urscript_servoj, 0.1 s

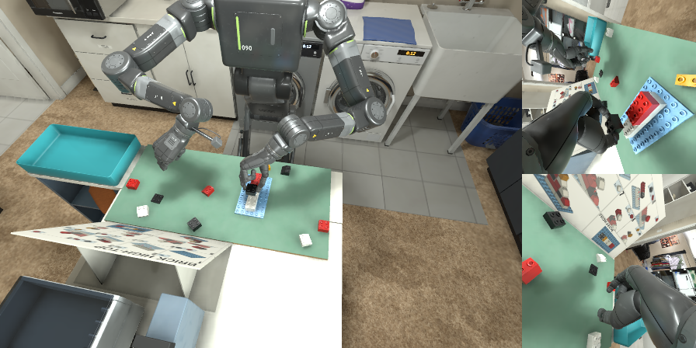R joints 74 35 -86 106 38 -113 81, 465 -224 109, -19 -38 -90, 90 -44 0, 21, tips 15 21 125, 15 71 126, 7 44 74, -10 40 66, -21 39 60. L joints 45 33 -52 104 56 -58 -49, 504 54 93, 56 -1 -83, 2 100 0, 15, tips 15 -27 124, 16 -68 125, 7 -45 63, -10 -43 56, -22 -42 51. Torso joints 379. Base. Camera 930 170 781, -57 -11 -81, -18 98 -1
servoj([1.2913, 0.6080, -1.4964, 1.8441, 0.6713, -1.9730, 1.4053]) # right
rq_move(199) # right
set_thumb([0.015, 0.021, 0.125]) # right
set_index([0.015, 0.071, 0.126]) # right
set_middle([0.007, 0.044, 0.074]) # right
set_ring([-0.010, 0.040, 0.066]) # right
set_little([-0.021, 0.039, 0.060]) # right
servoj([0.7923, 0.5719, -0.9038, 1.8198, 0.9832, -1.0103, -0.8594]) # left
rq_move(216) # left
set_thumb([0.015, -0.027, 0.124]) # left
set_index([0.016, -0.068, 0.125]) # left
set_middle([0.007, -0.045, 0.063]) # left
set_ring([-0.010, -0.043, 0.056]) # left
set_little([-0.022, -0.042, 0.051]) # left
set_torso([0.379])
set_base([0.000, 0.000, 0.0000])

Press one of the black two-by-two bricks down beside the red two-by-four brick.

rq_move(200) # right
set_index([0.015, 0.072, 0.126]) # right
set_middle([0.006, 0.044, 0.074]) # right
servoj([0.7814, 0.5634, -0.9069, 1.8155, 0.9701, -0.9999, -0.8506]) # left
rq_move(255) # left
set_thumb([0.016, -0.041, 0.120]) # left
set_index([0.017, -0.053, 0.121]) # left
set_ring([-0.010, -0.043, 0.055]) # left
set_little([-0.021, -0.041, 0.052]) # left
